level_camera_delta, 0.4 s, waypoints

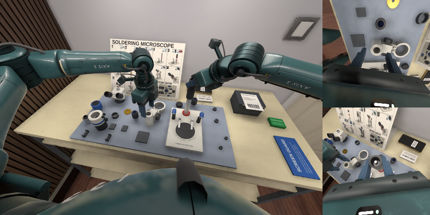R 125 282 407, -36 72 60, 85 -1 52, 31. L -57 377 355, 0 100 0, 43 0 90, 56. Base. Head 10 46. Camera 1342, 0 72 70, 100 0 0

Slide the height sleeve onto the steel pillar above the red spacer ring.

R500509500500500500469 L500500500500500500500 B500500500 E499500
